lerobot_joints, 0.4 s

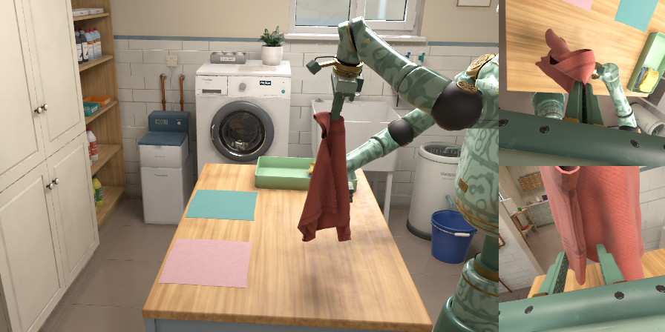R joints 46 14 -63 53 -56 62 -122, 498 51 204, 3 99 -12, 100 -3 0, 42. L joints 95 22 -70 78 132 -115 -84, 523 64 481, 10 -30 -95, 0 -95 31, 3. Torso joints 520. Base. Camera 668 1228 778, 6 -93 -36, -100 -7 1
{"right_j1.pos": 46.2, "right_j2.pos": 13.9, "right_j3.pos": -63.4, "right_j4.pos": 52.7, "right_j5.pos": -55.6, "right_j6.pos": 62.1, "right_j7.pos": -122.0, "right_grip.pos": 38, "left_j1.pos": 95.2, "left_j2.pos": 21.9, "left_j3.pos": -69.9, "left_j4.pos": 77.6, "left_j5.pos": 131.7, "left_j6.pos": -114.7, "left_j7.pos": -83.8, "left_grip.pos": 2, "t1.pos": 520.0, "forward.pos": 0.0, "left.pos": 0.0, "turn_left.pos": 0.0}

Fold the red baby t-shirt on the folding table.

{"right_j1.pos": 46.1, "right_j2.pos": 14.0, "right_j3.pos": -63.4, "right_j4.pos": 52.8, "right_j5.pos": -55.6, "right_j6.pos": 61.9, "right_j7.pos": -122.0, "right_grip.pos": 38, "left_j1.pos": 95.2, "left_j2.pos": 21.9, "left_j3.pos": -69.9, "left_j4.pos": 77.6, "left_j5.pos": 131.7, "left_j6.pos": -114.8, "left_j7.pos": -83.9, "left_grip.pos": 2, "t1.pos": 520.0, "forward.pos": 0.0, "left.pos": 0.1, "turn_left.pos": 0.0}
